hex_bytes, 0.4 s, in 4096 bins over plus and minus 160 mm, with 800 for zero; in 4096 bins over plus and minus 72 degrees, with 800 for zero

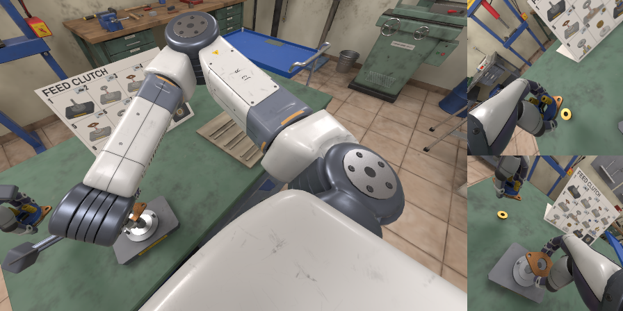R -258 427 159, 0 100 0, -62 0 78, 51, tips 15 13 124, 24 80 125, 7 79 125, -10 42 56, -22 42 51. L -485 421 144, -1 100 1, 62 2 -78, 51, tips 17 -14 124, 24 -79 125, 6 -79 125, -10 -43 56, -22 -42 51. Base. Camera 549, 0 78 62, 100 0 0

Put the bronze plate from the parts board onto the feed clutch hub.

8008008AD8017FF7F29F5800800800800800800800800800800800800800800800800800800800800800A14800800800800800800800800800800800800800800800800800800
